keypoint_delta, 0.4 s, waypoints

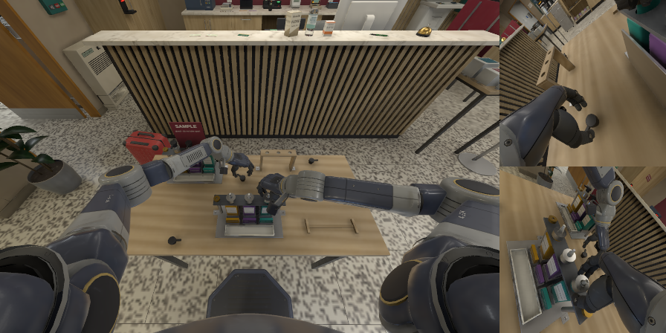R 69 565 293, 1 100 0, -64 1 77, 37, tips 15 20 124, 24 72 125, 6 72 125, -10 43 56, -22 42 51. L -37 667 472, 0 100 0, -97 0 -25, 48, tips 15 -15 124, 24 -78 126, 7 -78 126, -10 -40 66, -21 -39 59. Base. Head 0 52. Camera 721, 0 79 61, 100 0 0

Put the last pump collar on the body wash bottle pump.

R502499502513501523480500476t500500500i500500500m500500500r500500500l500500500 L500500500495501499503501501t500500500i500499500r500499499l500500500 B500500500
